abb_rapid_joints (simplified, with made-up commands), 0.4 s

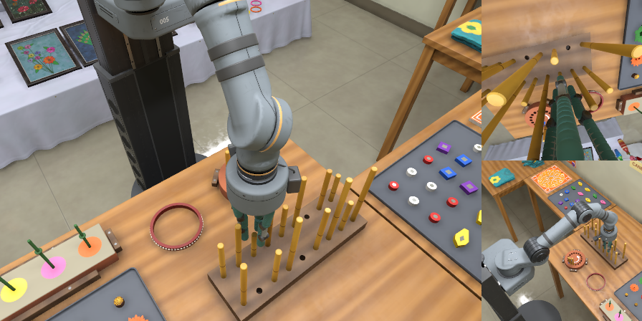R joints 34 -24 63 78 -12 45 -47, 630 -172 123, 1 0 -100, 42 -91 1, 24. Torso joints 863. Base. Camera 879 -428 752, -49 44 -75, 67 74 -1
MoveAbsJ [34.3,-23.8,63.4,77.8,-11.8,44.6,-46.6], v10, fine, tool0;
g_MoveTo 23.8;
Set_torso [863.0];
Set_base [0.0,0.0,0.0];

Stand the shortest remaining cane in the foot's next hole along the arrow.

MoveAbsJ [34.4,-23.9,63.3,78.0,-11.8,44.4,-46.4], v10, fine, tool0;
g_MoveTo 7.9;
